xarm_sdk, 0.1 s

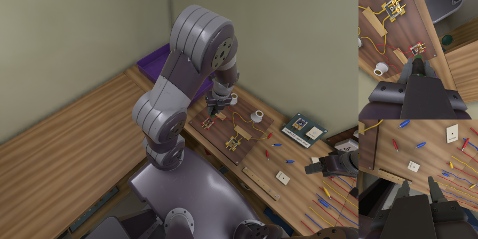R 422 -250 172, 1 -1 -100, 59 -81 1, 52. L 361 196 158, 0 0 -100, -77 63 0, 30. Base. Camera -13 46 749, 34 34 -88, 71 -70 0
right.set_servo_cartesian([422.3, -249.7, 172.2, 179.5, -0.2, 35.9])
right.set_gripper_position(466)
left.set_servo_cartesian([361.3, 196.3, 158.5, 179.9, 0.2, -129.3])
left.set_gripper_position(272)
base.move(0.0, 0.0, 0.0)

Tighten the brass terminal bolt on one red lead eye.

right.set_servo_cartesian([422.3, -249.5, 172.3, 179.5, -0.2, 35.9])
left.set_servo_cartesian([361.6, 195.4, 156.7, 179.9, 0.1, -156.8])
left.set_gripper_position(187)
base.move(0.0, 0.1, 0.0)
